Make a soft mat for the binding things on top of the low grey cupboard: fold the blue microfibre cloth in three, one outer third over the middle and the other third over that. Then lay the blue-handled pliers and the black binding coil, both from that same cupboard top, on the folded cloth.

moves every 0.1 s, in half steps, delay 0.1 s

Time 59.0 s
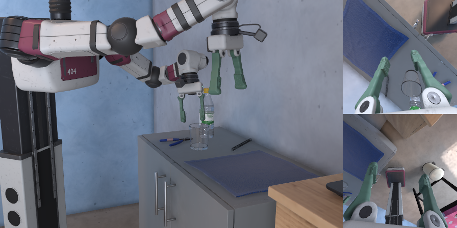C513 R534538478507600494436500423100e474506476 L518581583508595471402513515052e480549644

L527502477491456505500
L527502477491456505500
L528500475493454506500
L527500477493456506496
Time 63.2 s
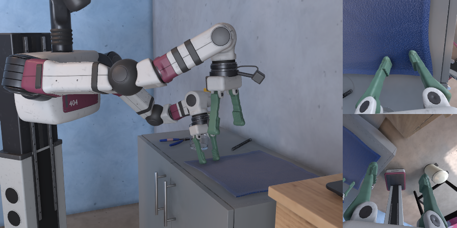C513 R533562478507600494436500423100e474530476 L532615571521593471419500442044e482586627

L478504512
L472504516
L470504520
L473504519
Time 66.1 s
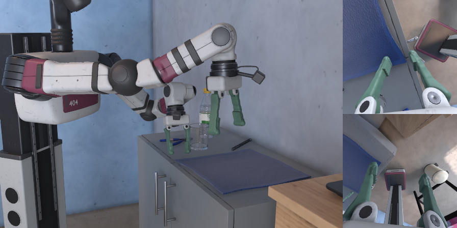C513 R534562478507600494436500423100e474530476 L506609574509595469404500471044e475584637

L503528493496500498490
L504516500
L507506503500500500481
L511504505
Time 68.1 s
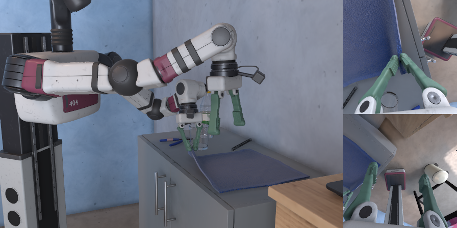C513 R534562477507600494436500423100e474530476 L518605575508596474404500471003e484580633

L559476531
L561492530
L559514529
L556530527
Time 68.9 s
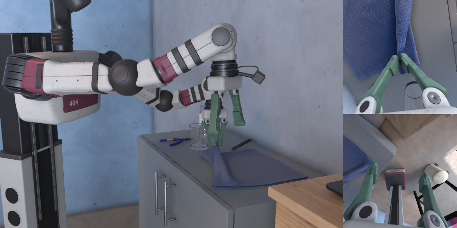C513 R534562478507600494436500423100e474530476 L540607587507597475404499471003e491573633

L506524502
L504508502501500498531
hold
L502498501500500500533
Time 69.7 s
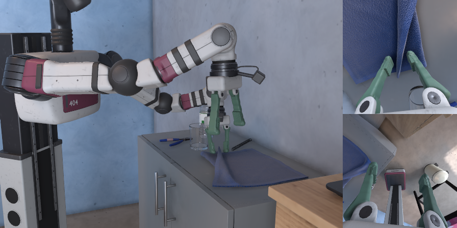C513 R534562478507600494436500423100e474530476 L542612588507597475404500471040e490574632

hold
hold
L504480502
L506462500500500500504
L506452485498502499500
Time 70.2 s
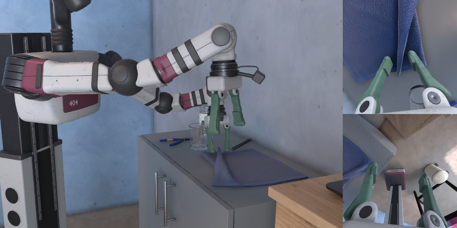C513 R534562478507600494436500423100e474530476 L543610588507597475404500471040e491573632

L500452463496506498500
L492466436496514498500
L486484414494520500500
L483494404492522499500
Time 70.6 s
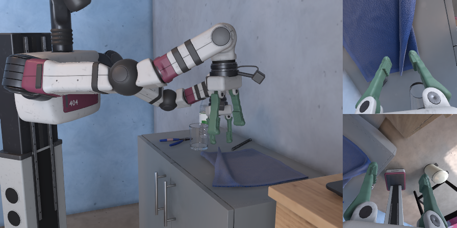C513 R534562478507600494436500423100e474530476 L543601581507596473403500476044e495571628

L481498404492522499500
L481502404494520500500
L481504404494520500500
L481508405496520500500
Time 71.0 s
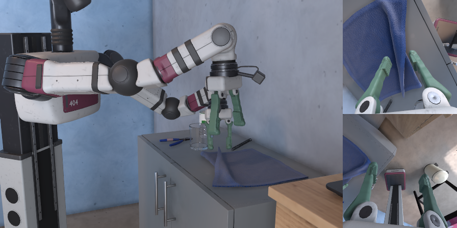C513 R534562478507600494436500423100e474530476 L539600559503594467400500492044e499577612

L480512407498520499500
L481514410498520499500
L483514415498520499500
L488510434498514499500
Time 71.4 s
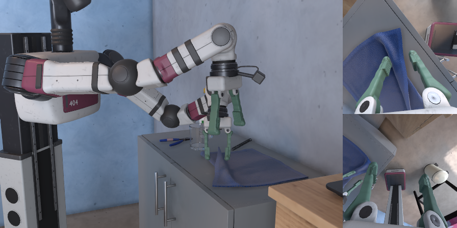C513 R534562478507600494436500423100e474530476 L535603538497594465400500508044e499580594

L490506455498510499500
L496504479
hold
hold
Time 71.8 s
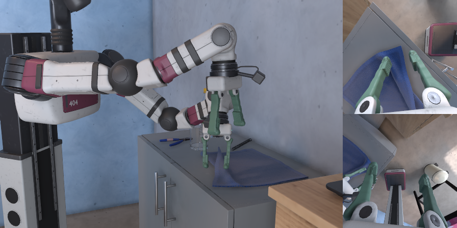C513 R534562477507600494436500423100e474530476 L533605528494594465401500516044e498580585

hold
L502516501506500500500
L504532502513500499500
L504536500514500497500
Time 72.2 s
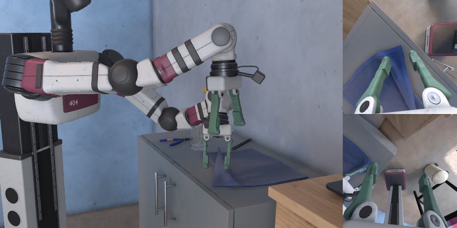C513 R534562478507600494436500423100e474530476 L533606528494594467401500516044e498580584

L502532501512500498500
L500528500505500498500
L502526501501500498491
L504514502
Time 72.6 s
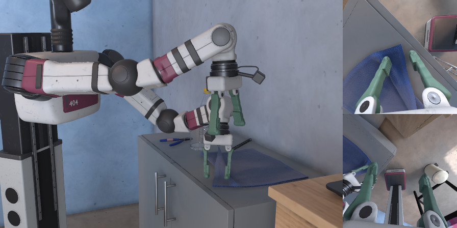C513 R534562477507600494436500423100e474530476 L533614528496597474401500516044e496581582

L507504499500500500482
L512504498
L513504499500500500473
L512504498
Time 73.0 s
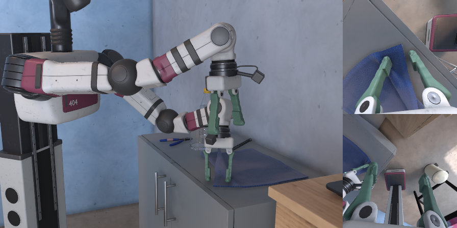C513 R533562478507600494436500423100e474530476 L535615528496597474401500516041e496581581

L509502499502500501475
L509502499
L509502499499498502492
L509500499500498500495
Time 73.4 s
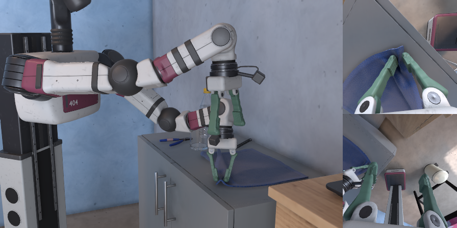C513 R534562478507600494436500423100e474530476 L537616527496597475401500517008e497579581

L509500499500500500500
hold
L503500499
hold
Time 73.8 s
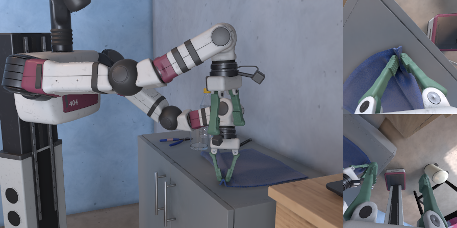C513 R534562478507600494436500423100e474530476 L539616527496597475401500516004e498578580

hold
L506480500500494500500
L516460502500490500500
L527446503500486500500
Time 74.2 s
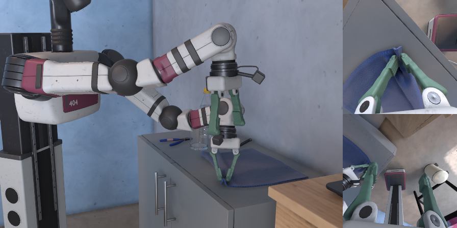C513 R534562478507600494436500423100e474530476 L539614527496597475401500514004e499577580

L537444505500480500500
L548448505500476500500
L558458507500472500500
L564474507500470494500
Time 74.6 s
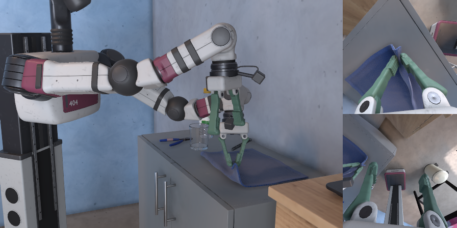C513 R534562478507600494436500423100e474530476 L548602528500597474400500500004e505568580

L568492509501470487500
L566514508503472482500
L560530507502474479500
L546538504496478483500
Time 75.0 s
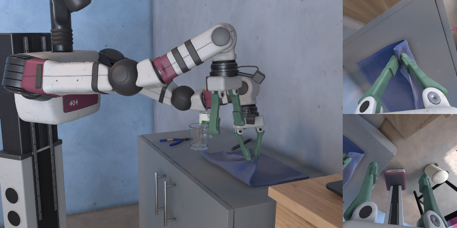C513 R534562478507600494436500423100e474530476 L562600530512597477403507479004e509560579

L532544502492484488500
L522544500489490491500
L513538499487492495516
L506522500
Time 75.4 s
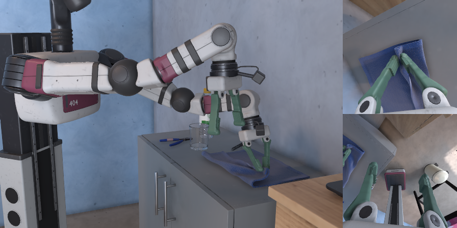C513 R534562478507600494436500423100e474530476 L570609530523594474407514466004e508562580

L504508502497498497530
hold
L502498501500500500527
hold
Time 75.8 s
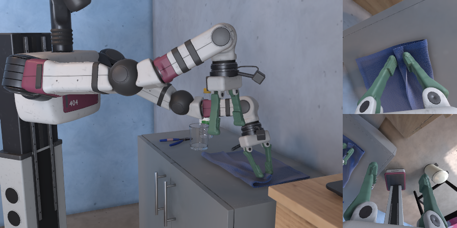C513 R534562478507600494436500423100e474530476 L571612531526592471408514463021e507564581

L502496501
hold
hold
hold
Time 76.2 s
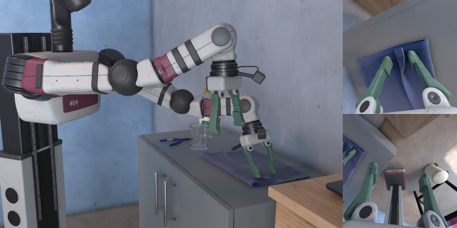C513 R534562478507600494436500423100e474530476 L571612531525592471408514464040e508563581

L501480507506498502500
L503462519509498504504
L503452536513498505500
L502454553514496508500
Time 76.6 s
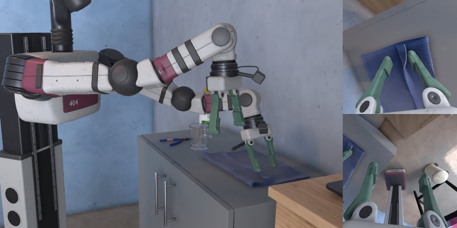C513 R534562477507600494436500423100e474530476 L572606534524594476408514463040e509561581

L504468575509494510500
L504484590503492514500
L505494599502492516500
L504498601503492514500
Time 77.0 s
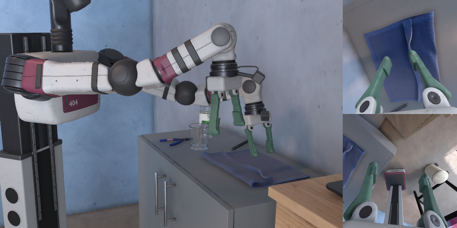C513 R534562478507600494436500423100e474530476 L573600551517597482409508459044e511557588

L504500601502490512500
L504502601502490512500
L506504602496492505500
L504508599491492496500
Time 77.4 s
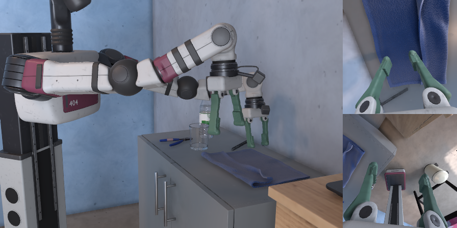C513 R534562478507600494436500423100e474530476 L574600573509598483412500453044e513554600

L507510598488492493500
L507512598488492493500
L506514596488492493500
L505512587489494491500
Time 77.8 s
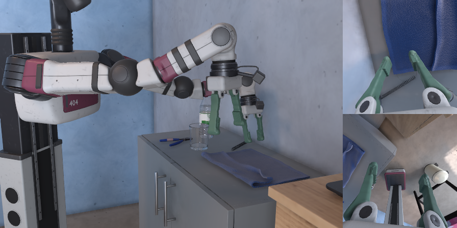C513 R534562478507600494436500423100e474530476 L575603595515596475415500448044e509556616

L504510569492494494500
L504508549495496496500
L503504525
L500500506500498500500
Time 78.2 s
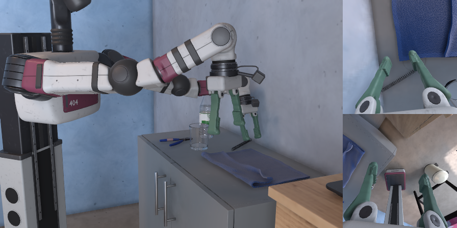C513 R534562478507600494436500423100e474530476 L576605609520593470417500445044e506555625

hold
R500500500
L501502498498500499500
L505514489495498496500
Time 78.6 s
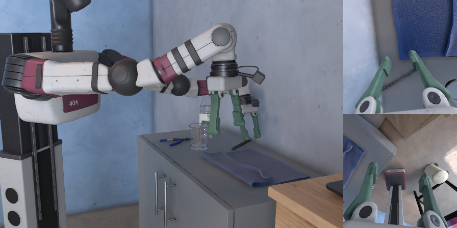C513 R534562477507600494436500423100e474530476 L576605609520593470417500444044e505555625

L510526480490496492500
L512532477489496491500
L508532480490498494500
L505530489
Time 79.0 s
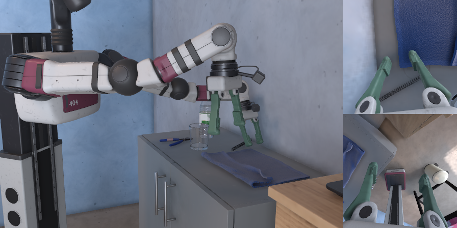C513 R534562478507600494436500423100e474530476 L578610605525590464418500443044e505558624

L502526496499500497491
L495516496
L492506494500500500482
L492504494
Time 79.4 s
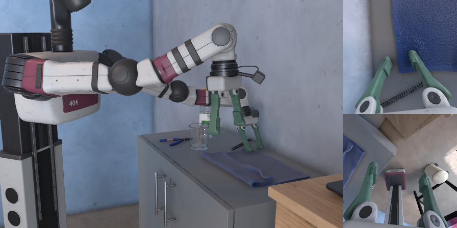C513 R534562478507600494436500423100e474530476 L578615603527589463418501442043e504561623

L492504494500500500475
L492502494
L491502496500500500490
L493502497500500500490
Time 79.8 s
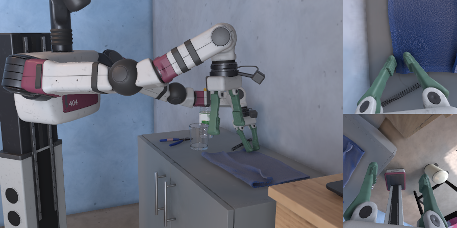C513 R534562478507600494436500423100e474530476 L576615602527589463418500442017e502563624

L492502494500500500492
L492502494500500500491
L492502494499500502491
hold
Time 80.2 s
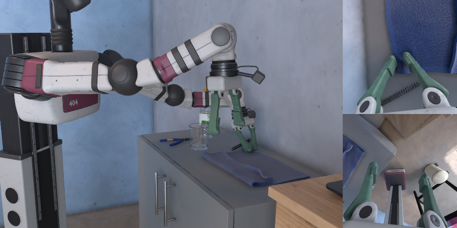C513 R534562478507600494436500423100e474530476 L574615601527589463418500442015e500565626

L498502499500500500494
hold
hold
hold
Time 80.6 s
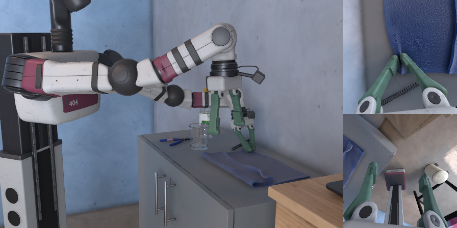C513 R534562478507600494436500423100e474530476 L574615601526589463418500442004e500566626

L493482497508500506500
L483464495517500511500
L472450490522500515500
L462446487522500515500
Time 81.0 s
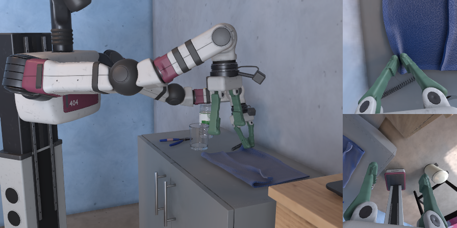C513 R534562478507600494436500423100e474530476 L571610600521593470418500442004e501564626

L455448484515500511500
L447454480
L442466478501500503500
L437478474
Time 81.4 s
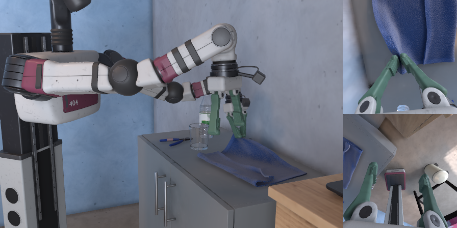C513 R534562477507600494436500423100e474530476 L561599596516596479419501442004e500563629

L435492473
L435506473
L440522473
L447534476
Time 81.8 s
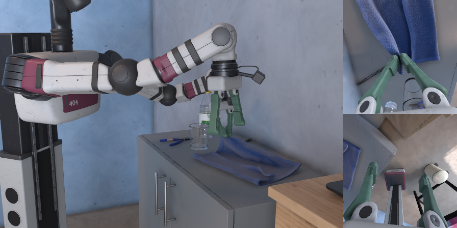C513 R534562478507600494436500423100e474530477 L547599591516597480419502442004e494566634

L460538481
L470540488
L478540491
L485536494499500502516
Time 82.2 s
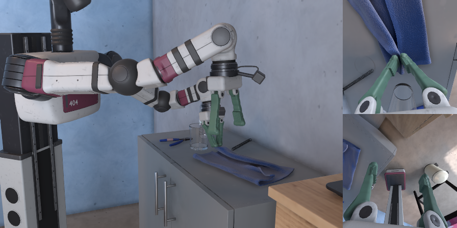C513 R534562478507600494436500423100e474530476 L539607587516597479419501442004e489573635

L493520497
L496506498500500500530
L496500498
L496500498500500500526
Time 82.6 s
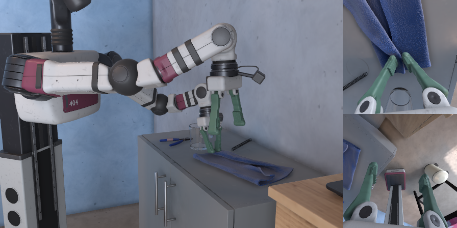C513 R534562478507600494436500423100e474530476 L538611586515597479419500442018e486576635

L498498499
L498496499
hold
hold
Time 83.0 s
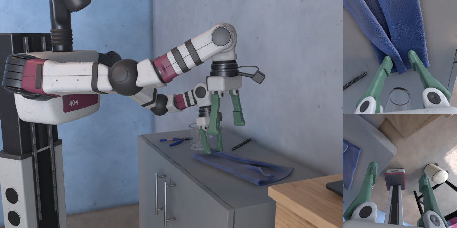C513 R534562478507600494436500423100e474530476 L537611586515597479419500442040e486576635

hold
L496478498
L494458493500500500492
L501450472498498499500
L512456451496496498484
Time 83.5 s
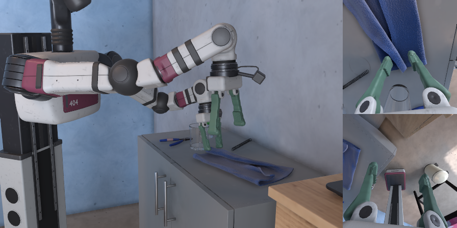C513 R534562478507600494436500423100e474530476 L536606585515597479419500442040e488574635

L529474430493496495500
L542494414493494495486
L547502407492492494500
L545502406492492492489
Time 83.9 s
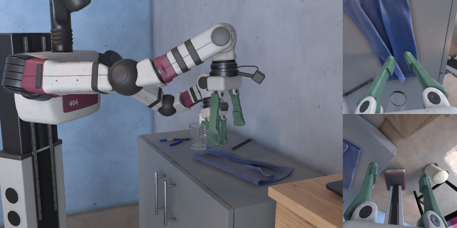C513 R534562478507600494436500423100e474530476 L542600571519595476421500439020e495576622

L545502406492492492500
L547502407492494492488
L546504411490494492500
L543508416490492492500
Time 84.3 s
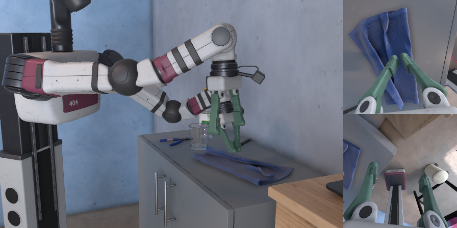C513 R534562478507600494436500423100e474530476 L552601550524593472424500435003e500577603

L540524434492490492500
L535538452494490493500
L527542472496492494500
L522540488498494495500
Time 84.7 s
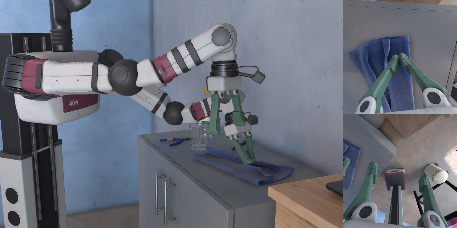C513 R534562477507600494436500423100e474530477 L561606535530590469428499430000e502576590

L526532500497496497500
L532518507497496497500
L537506511497494497500
L538500512497492497500
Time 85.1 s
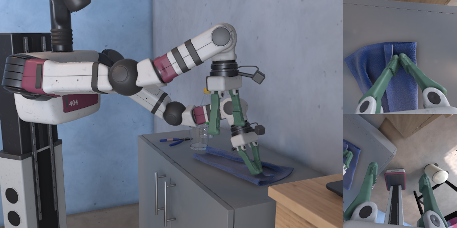C513 R534562478507600494436500423100e474530477 L567612534533589468431500428000e502575588

L538500512497492497500
L539498510497494497500
L541498510499494497500
L538496512500492496510
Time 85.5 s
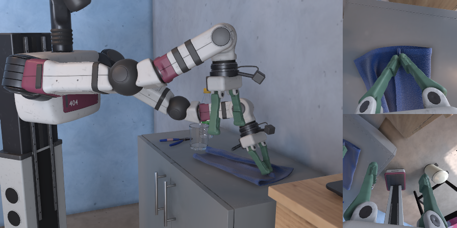C513 R534562478507600494436500423100e474530476 L575613536536588468435499424000e506569587

L529482514497488492509
L521466522493484491521
L516458539492482488500
L516462556492480488535
